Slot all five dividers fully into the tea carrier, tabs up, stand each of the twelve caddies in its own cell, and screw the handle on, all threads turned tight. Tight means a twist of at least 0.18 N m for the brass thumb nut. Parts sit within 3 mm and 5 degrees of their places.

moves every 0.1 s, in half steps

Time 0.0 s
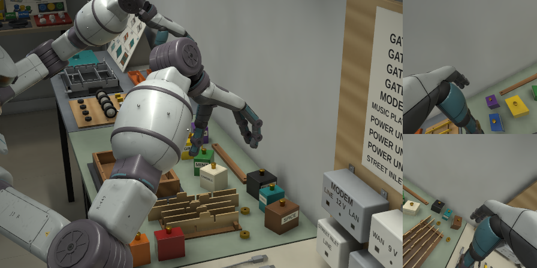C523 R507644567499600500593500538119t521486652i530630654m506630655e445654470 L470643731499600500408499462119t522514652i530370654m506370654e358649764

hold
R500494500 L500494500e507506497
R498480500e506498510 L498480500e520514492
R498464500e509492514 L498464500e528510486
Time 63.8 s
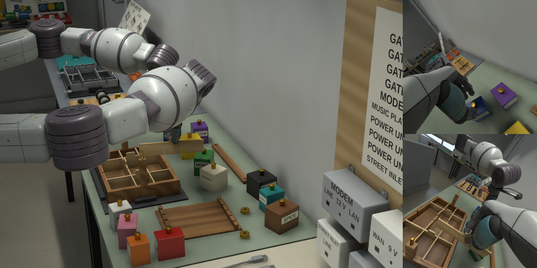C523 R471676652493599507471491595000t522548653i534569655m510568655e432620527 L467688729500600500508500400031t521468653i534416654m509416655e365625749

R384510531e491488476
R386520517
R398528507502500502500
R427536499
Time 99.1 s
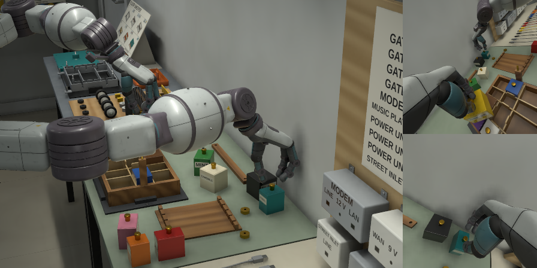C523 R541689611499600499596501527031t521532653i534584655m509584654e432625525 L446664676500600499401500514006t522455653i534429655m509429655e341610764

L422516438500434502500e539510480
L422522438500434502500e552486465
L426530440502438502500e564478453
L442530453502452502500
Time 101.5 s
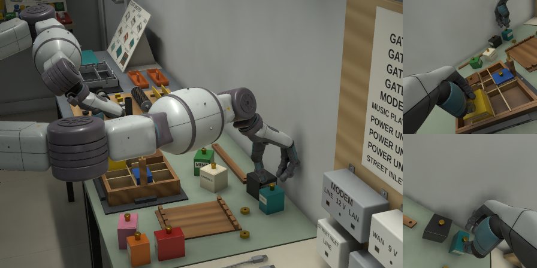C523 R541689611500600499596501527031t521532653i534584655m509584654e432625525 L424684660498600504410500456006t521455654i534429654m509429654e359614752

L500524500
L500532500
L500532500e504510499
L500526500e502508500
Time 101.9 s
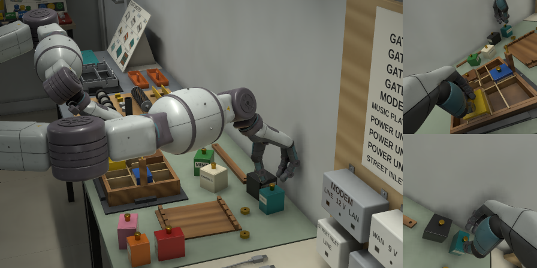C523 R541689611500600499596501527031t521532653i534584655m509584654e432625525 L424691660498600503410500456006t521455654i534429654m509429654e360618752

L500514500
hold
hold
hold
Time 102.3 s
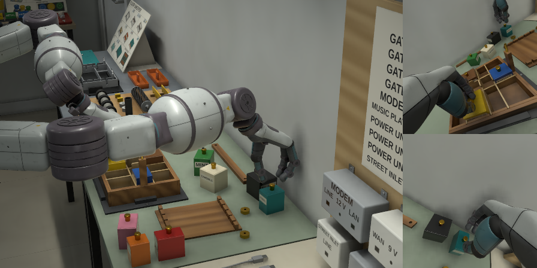C523 R541689611500600499596501527031t521532653i534584655m509584654e432625525 L424691659498600503410500456006t521455654i534429654m509429654e360618752

R500510500t500503500i500498500m500499500 Lt500496499i500502500m500503499
R500518500t500506500i500495500m500496500 Lt500499500i500501500m500501500
R500522500 Lt500501500i500499500m500499500
R500522500t500505500i500495500m500496500
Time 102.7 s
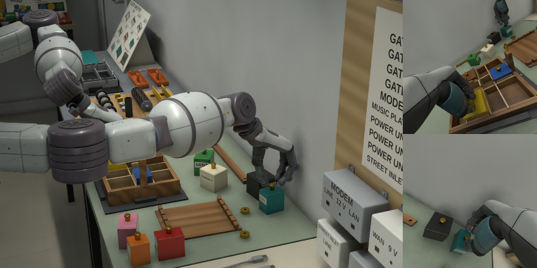C523 R541692611500600499596501527022t521538653i534579655m509581654e432627525 L424691659498600503410500456007t521455654i534428655m509428655e360618752

R500522500502500500500t500504500i500495500m500496500 Lt500502500i500499500m500499500
R500518500t500504500i500495500m500496500 L500502502i500499500m500499500
Rt500504500i500495500m500496500 L500488502t500504500i500497500m500497500
R500502500t500504500i500495500m500496500 L504470503500502500500t500509500i500492500m500492500
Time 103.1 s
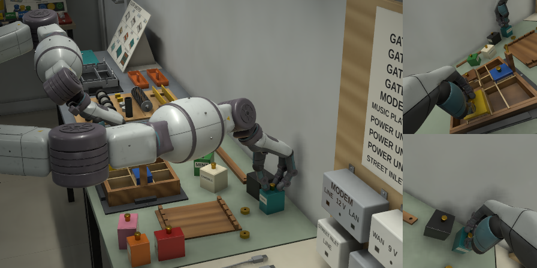C523 R541695611499600500596501527013t521542653i534574655m509576654e432629525 L424689660498600503410500456012t521458654i534426655m509426655e359618753

Rt500505500i500495500m500496500 L523456508500512500500t500510500i499489500m500490500
Rt500505500i500494500m500496500 L550452516500524500500t500509500i500491500m500491500e475478517
Rt500500499i500499500m500495501 L577464526498536500500t500505500i500496500m500495500e471490520
Rt500502499i499498499m500499500 L596480533498544500500e473500520
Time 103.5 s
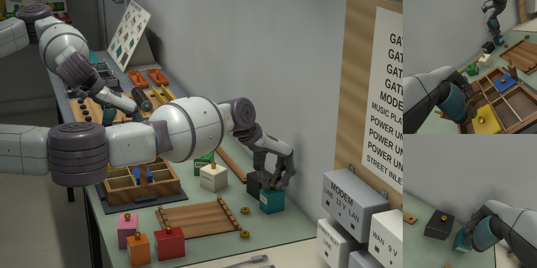C523 R541695611500600500596500527008t521543654i534570655m509572655e432628525 L436681663498600503403499475031t521468653i534416655m509416655e355614755

Rt501506498i499497499m499499499 L604492538498548500500e482514515
Rt501506499i499498499m500501499 L606494536496550497500e486520514
Rm500500499 L608498536496550497500e501520504
R500498500 L606502536496550499500e515522492
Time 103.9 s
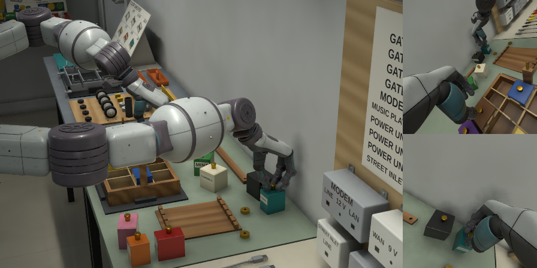C523 R541695611500600500596500527007t521545653i534570655m509574655e432629525 L456680670498600503400498508031t521468653i534417655m509416655e354617757

R500482500m500498499 L606504536496550499500e524524485
R498458500 L606506536496548497500
R491428505500502500500e498466498 L600508533496546499500
R478406511e495448495 L589508529498540500500
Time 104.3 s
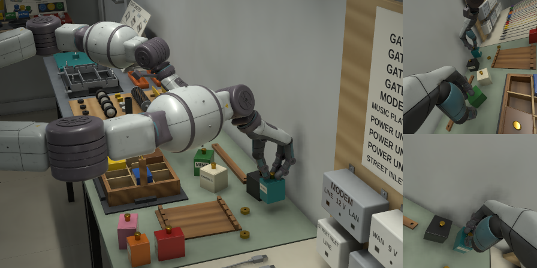C523 R539684612500600500596500526007t521545653i534571655m509573654e432625524 L481681678498600501412498547031t521468653i534417655m509416655e362623751

R452408525500502502500i500497499 L565508522498530498500
R428420538500502500500 L542500514498520498500
R406450547498504502500t500505498 L517506507
R401460552500504502500i499497499e490470486 L506500503500502498500
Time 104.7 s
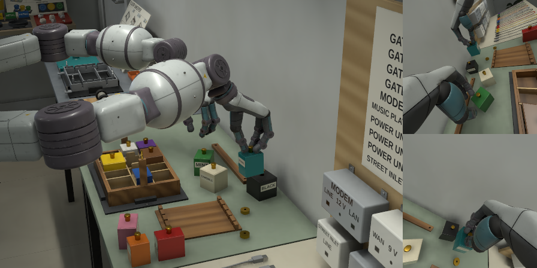C523 R523669621500600500597500524006t521545653i534570655m509573654e430616521 L489682680498600500418498558031t521468653i534417655m509416655e368628745

R397476555500504502500e493470495
R395486555500506502500e496474501
R392494557500506502500
R394500557500504502500
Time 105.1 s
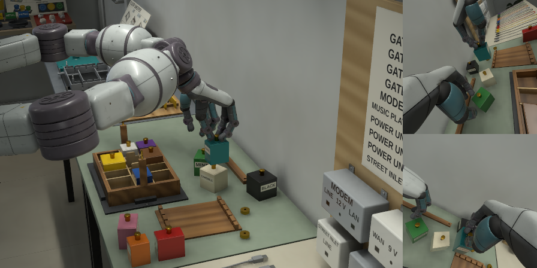C523 R500666632500600500598500520006t521545653i534570655m509573654e428610520 L489681680499600500418499558031t521468653i534417655m509416655e368628746

R394508557500504502500
R394510557498504502500e506484527
R394516557497504504500e509486536
R394518557500504502500e510490540
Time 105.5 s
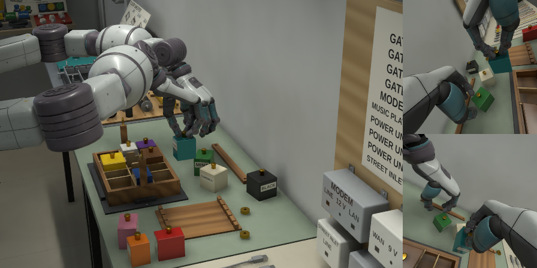C523 R481668643500600500599500517006t521545653i534570655m509573654e430608525 L489682680499600500418499558031t521468653i534417655m509416655e368628746

R401524552500504502500e510492540
R410524547500504502500e511494546
R434522535
R460518522500502502500
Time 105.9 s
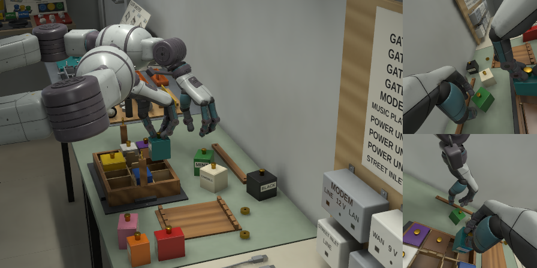C523 R462673653500600500599500514006t521545653i534570655m509573654e432607533 L489681680499600500418499558031t521468653i534417655m509416655e368628746

R482514509
R495504503 L500500498
hold
hold
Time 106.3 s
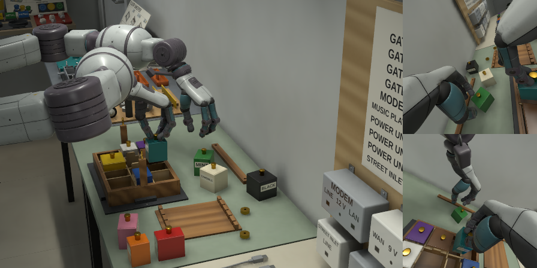C523 R459674654499600500599501514006t521545653i534570655m509573654e432608535 L489682680499600500418499558031t521468653i534417655m509416655e368628746

R496506497502500498500
R494516497505500495500
R496524497
R498526500
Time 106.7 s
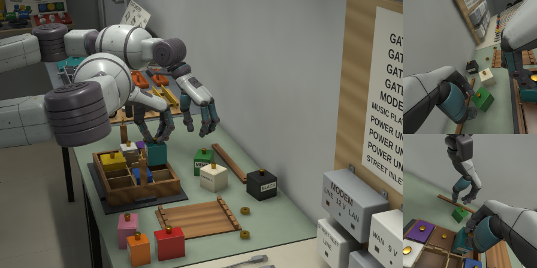C523 R459677654502600502599498514006t521545653i534570655m509573654e432610534 L489682680499600500418499558031t521468653i534417655m509416655e368628746

R500526500t501504499m500497498e502508500
R500522500e502506502
R500518500e502508502
R500514500m499498499e502508502
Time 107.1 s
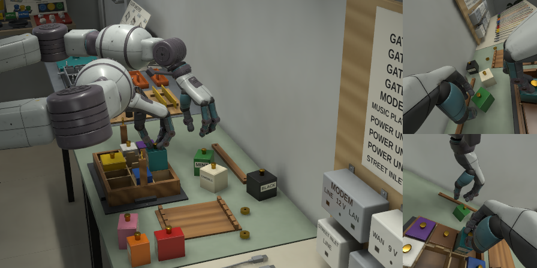C523 R459682654502600502599498514006t521545653i534570655m509572653e433612534 L489682680499600500418499558031t521468653i534417655m509416655e368628746

R500510500t501503499m500499500e500502498
R500510498e500504498
R500510498500500500500t501504499e500502498
Re500502498
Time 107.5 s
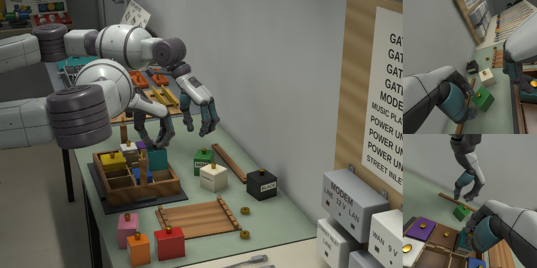C523 R459682654502600502599497514006t522545653i534570655m509572653e433612534 L489681680499600500418499558031t521468653i534417655m509416655e368628746

Rt500505499
hold
R500508498
R501500496
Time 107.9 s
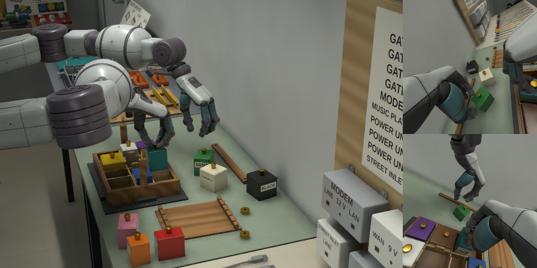C523 R459682654502600502599497514006t522545653i534570655m509572653e433612534 L489681680499600500418499558031t521468653i534417655m509416655e368629746

R501492496502500500500
R501490496508498503500
R500490498512496504500
R501492496512496504500
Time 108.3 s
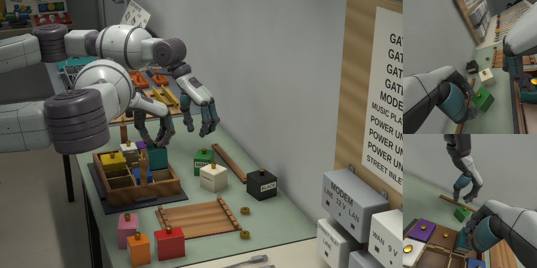C523 R459680654500600508599498516006t521545653i534570655m509573654e432613530 L489682680499600500418499558031t521468653i534417655m509416655e368629746

R500494498510498503500
hold
R502500500502500500500
hold
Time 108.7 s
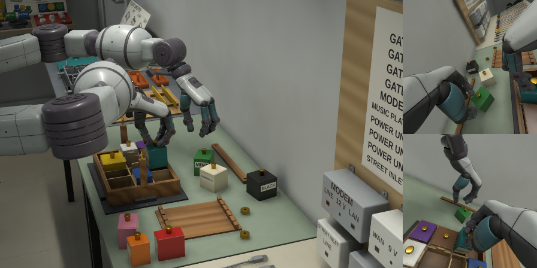C523 R459680654499599511599499516006t521545653i534570655m509573654e432614528 L489682680499600500418499558031t521468653i534417655m509416655e368628746

hold
R498506500498502500500
R498512502494504499500
R499516504494502499500
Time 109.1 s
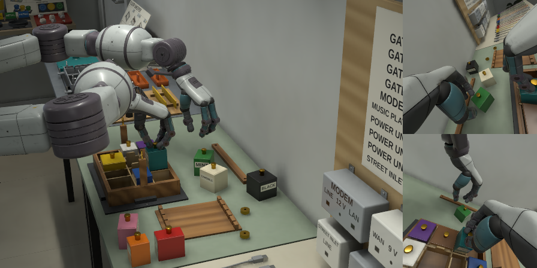C523 R459681654500600509599499515006t521545653i534570655m509573654e432614529 L489682680499600500418499558031t521468653i534417655m509416655e368629746

R500516502
R500510500
hold
hold
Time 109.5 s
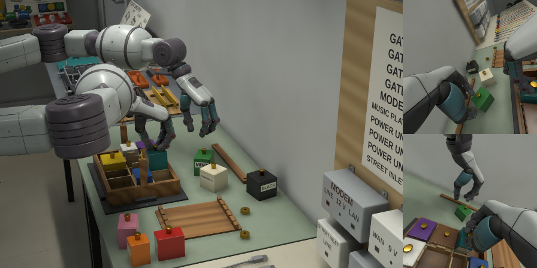C523 R459683654500600508599499515006t521545653i534570655m509573654e432615530 L489682680499600500418499558031t521468653i534417655m509416655e368628746

hold
R500514500e500498500
R500528500
R500534500
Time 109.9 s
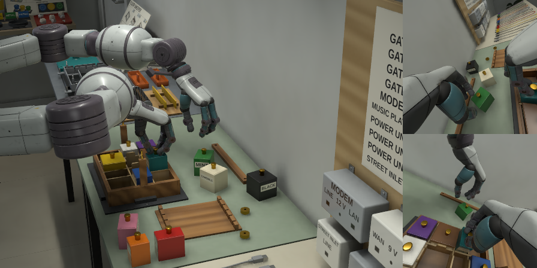C523 R459687654500600508599499515006t521545653i534570655m509573654e433616530 L489682680499600500418499558031t521468653i534417655m509416655e368629746

R500532500
R500522498
R498514500
R498506500
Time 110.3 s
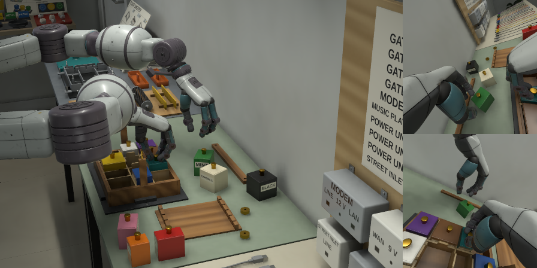C523 R459692654500600508599499515006t521545653i534570655m509573654e433619531 L489682680499600500418499558031t521468653i534417655m509416655e368629746

R500502500
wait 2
Rt500502500i500498500
Rt500501500i500500501m500500501
Rt500499500i500501500m500501500
hold
Rt500499499i500501499m500502499
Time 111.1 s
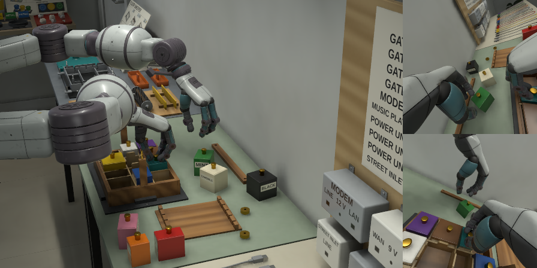C523 R459692654500600508599499515009t521544653i534571655m509574654e433619531 L489682680499600500418499558031t521468653i534417655m509416655e368629746

Rt500498500i500502500m500502500
R500502500t500494500i500506500m500506500
Rt500489501i499512500m500509501
Rt501486500m500512501
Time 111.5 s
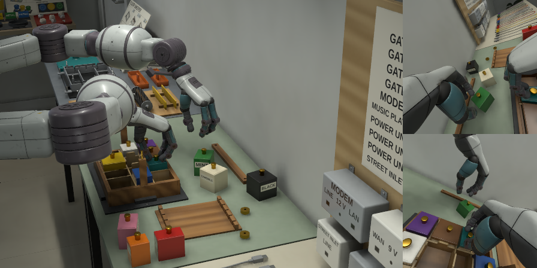C523 R459692654500600508599499515022t521538653i534580655m509581654e433619531 L489682680499600500418499558031t521468653i534417655m509416655e368629746

Rt501487500i500507500m500511501
Rm500508501
Rt500500501m500506501
R502492500t500504500
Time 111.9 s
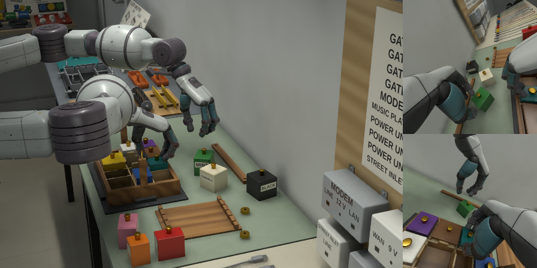C523 R458692654500600508599499515038t522528653i534584655m509589654e433619531 L489682680499600500418499558031t521468653i534417655m509416655e368629746

R502474500
R501448496m500498500e493470491
R498424486m500495500e488458484
R497412465500498500500m500494500e480456459
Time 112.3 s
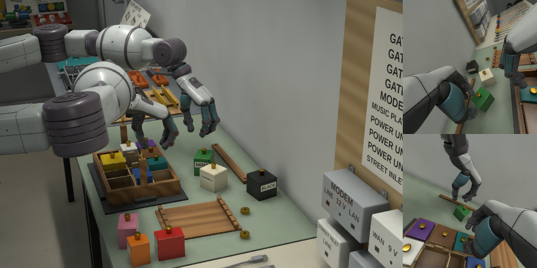C523 R459679652500600508599499515033t522532653i534584655m509587655e432613528 L489682680499600500418499558031t521468653i534417655m509416655e368628746

R496418435498496500500e470462431
R496436408498494500500e461478409 L503502490
R498458393498494502500m500499500e453494394 L508502477
R497480384496494501500e448506391 L515506456
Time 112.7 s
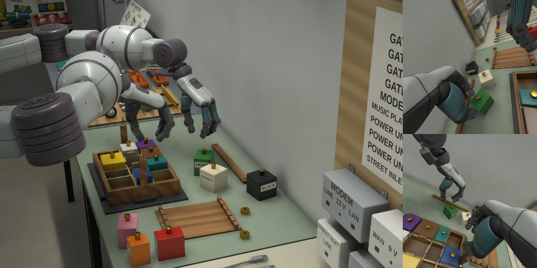C523 R458667631500600507598499519032t522532653i534584655m509584655e424608510 L490682677499600500418499558031t521468653i534417655m509416655e369628745

R495496382496494501500e442518390 L522510437
R495504384498494502500e435524393 L528512419
R495512384498494502500e429530394 L532516410
R495518384496492501500e424534400 L530518409
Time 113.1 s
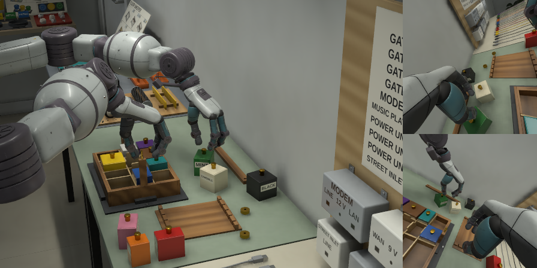C523 R456668609500600505597499523032t522532653i534584655m509584655e409613486 L495685662498600500418499558031t521468653i534417655m509416655e378629735

R497524384496492499500e419538407 L526518419
R495530386496494499500e413542408 L519520438
R495532388498494502500e409544418 L514518462
R494536390498494502500e406542425 L507512481
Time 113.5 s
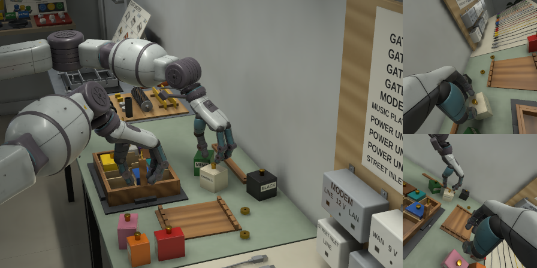C523 R455675581499600502596500529032t522532653i534584655m509584655e390622466 L500689647498600500418498558031t521468653i534417655m509416655e385630725

R496538392496494499500 L501506492
R497542396496494499500 L500500500
R496546402498496500500
R497544423498496500500
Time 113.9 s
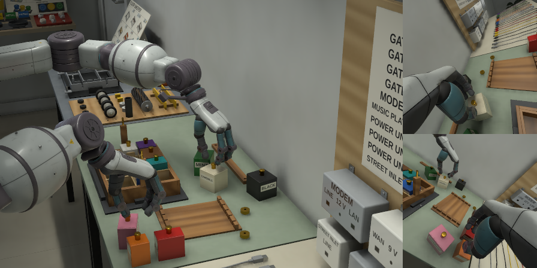C523 R454684559500600500594500533032t522532653i534584655m509584655e370631453 L500689647499600500418499558031t521468653i534417655m509416655e385630724

R499536451
R500524476
hold
hold
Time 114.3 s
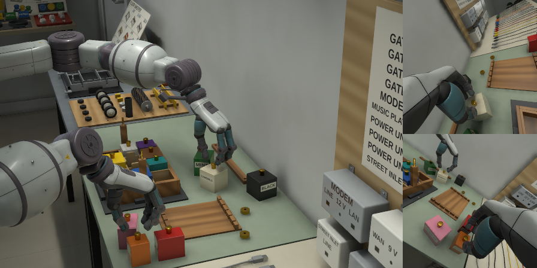C523 R454688554500600500594500534032t522532653i534584655m509584655e364634450 L500689647499600500418499558031t521468653i534417655m509416655e385630724

R500500500
hold
L500504498t500494500i500504500m500504500
L500510498t500493500i500505500m500505500
L500516498t500493500i500506500m500505500
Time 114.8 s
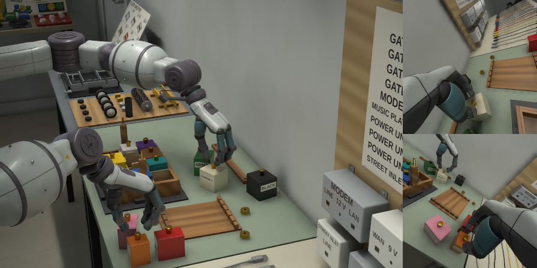C523 R454688554500600500594500534032t522532653i534584655m509584655e364633450 L500690647499600500418499558025t521464654i534419655m509419655e386631724

L500518498t500494500i500506500m500505500
L500516498t500495500i500506500m500505500
L500514498t500495500i500506500m500505500
L500510498498502500500t500495500i500506500m500505500
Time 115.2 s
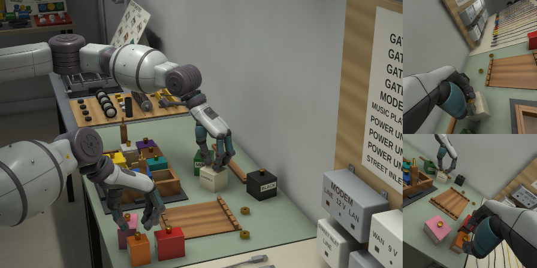C523 R454688554500600500594500534032t522532653i534584655m509584655e364633450 L500694646499600500418499558012t521458654i534426655m509425655e386633724

Lt500495500i500506500m500505500
L500502502500500500500t500500499i500506500m500505500
Lt500497499i499502499m500501499
Lt501493498i499503498m500502498
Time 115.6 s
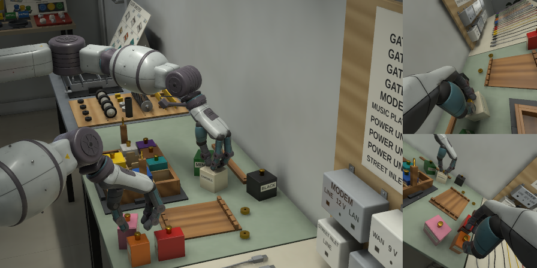C523 R454688554500600500594500534032t522532653i534584655m509584655e364633450 L500694646499600500419499558007t521457654i534431655m509429655e386633724

Lt501491498
Lt501493498
hold
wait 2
L500492500
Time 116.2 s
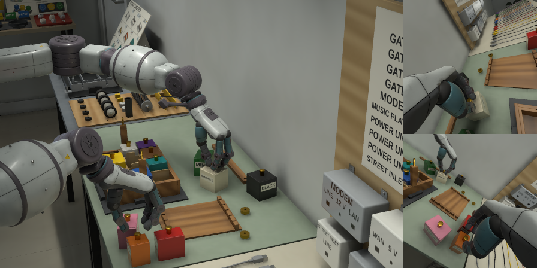C523 R454688554500600500594500534032t522532653i534584655m509584655e364633450 L500694646498600500419499558006t521455653i534430655m509428654e386633724

L500476500
L490454499500504500500e495472507
L471436494500510500500e487466518
L447428492500518500500e477466531
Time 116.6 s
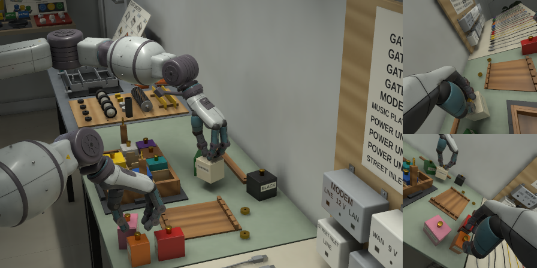C523 R454688554500600500594500534032t522532653i534584655m509584655e364634450 L496684645499600500422499562006t521455653i534430655m509428654e384629726

L425432489500526500500e469478542
L413444489500530500500e467482544
L405460486500534502500e467494542
L407466484498534502500e468498540
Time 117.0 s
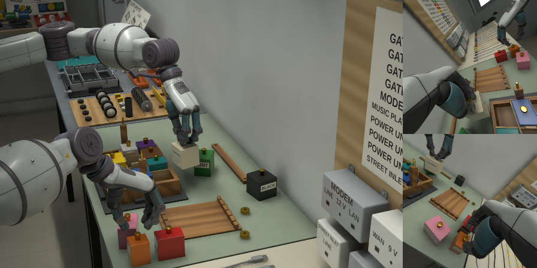C523 R454688554500600500594500534032t522532653i534584655m509584655e364633450 L477672643500600500438500579006t521455653i534430655m509428654e377624735

L409490484499532504500e470508536
L427500489500526502500
L455510493500518502500
L478514497
